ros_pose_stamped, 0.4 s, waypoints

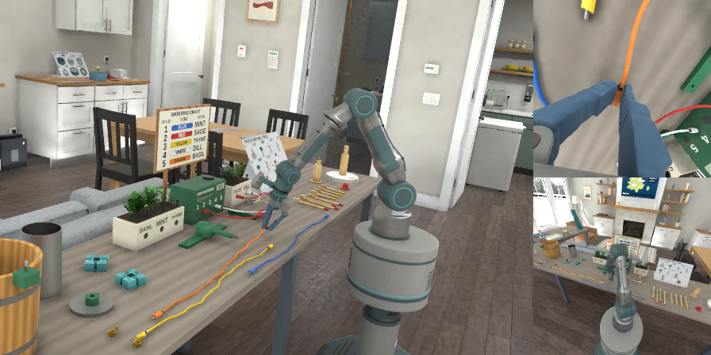R 458 291 45, 28 -2 -96, 96 10 28, 10. Base. Camera -354 2008 743, 42 -87 -25, -88 -46 11
pose: {position: {x: 0.4583, y: 0.2906, z: 0.0452}, orientation: {x: 0.664, y: 0.735, z: 0.087, w: 0.111}}
gripper: {position: 0.0101}
base: {forward: 0.0000, left: 0.0000, turn_left: 0.000}

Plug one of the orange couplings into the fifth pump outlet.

pose: {position: {x: 0.5074, y: 0.2633, z: 0.1206}, orientation: {x: 0.503, y: 0.829, z: 0.209, w: 0.126}}
gripper: {position: 0.0001}
base: {forward: 0.0001, left: 0.0000, turn_left: 0.000}
